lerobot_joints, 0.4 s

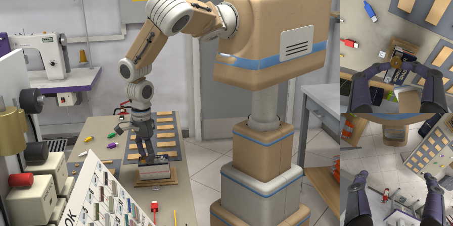R joints 149 -16 -129 51 63 106 -157, 283 30 527, 0 0 -100, 0 100 0, 126, tips 0 -74 146, 0 74 147. L joints 59 126 -110 121 -41 -5 -113, 16 563 78, 0 -1 -100, 98 -21 0, 18, tips 0 17 129, 0 -18 130. Torso joints 613. Base. Camera -804 1058 623, 75 -55 -38, -61 -79 -6
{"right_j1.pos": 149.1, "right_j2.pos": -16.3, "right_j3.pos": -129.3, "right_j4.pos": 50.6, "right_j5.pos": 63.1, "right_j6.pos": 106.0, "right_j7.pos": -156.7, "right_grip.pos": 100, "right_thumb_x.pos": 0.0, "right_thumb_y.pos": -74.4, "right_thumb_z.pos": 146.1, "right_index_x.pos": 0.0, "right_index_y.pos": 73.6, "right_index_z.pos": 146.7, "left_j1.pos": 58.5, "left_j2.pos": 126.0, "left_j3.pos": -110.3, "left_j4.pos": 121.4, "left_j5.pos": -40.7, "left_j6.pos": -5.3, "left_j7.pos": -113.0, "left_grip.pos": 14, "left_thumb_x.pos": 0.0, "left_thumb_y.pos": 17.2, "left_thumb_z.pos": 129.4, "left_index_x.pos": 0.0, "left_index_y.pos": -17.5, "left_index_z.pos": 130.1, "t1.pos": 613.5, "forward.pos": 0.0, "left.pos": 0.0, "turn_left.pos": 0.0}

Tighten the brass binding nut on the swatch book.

{"right_j1.pos": 149.0, "right_j2.pos": -16.4, "right_j3.pos": -129.2, "right_j4.pos": 50.5, "right_j5.pos": 63.0, "right_j6.pos": 106.1, "right_j7.pos": -156.8, "right_grip.pos": 100, "right_thumb_x.pos": 0.0, "right_thumb_y.pos": -74.4, "right_thumb_z.pos": 146.1, "right_index_x.pos": 0.0, "right_index_y.pos": 73.6, "right_index_z.pos": 146.8, "left_j1.pos": 58.0, "left_j2.pos": 125.6, "left_j3.pos": -110.1, "left_j4.pos": 121.1, "left_j5.pos": -40.4, "left_j6.pos": -5.1, "left_j7.pos": -116.3, "left_grip.pos": 2, "left_thumb_x.pos": 0.0, "left_thumb_y.pos": 1.8, "left_thumb_z.pos": 119.6, "left_index_x.pos": 0.0, "left_index_y.pos": 6.7, "left_index_z.pos": 114.6, "t1.pos": 613.4, "forward.pos": 0.0, "left.pos": 0.0, "turn_left.pos": 0.0}
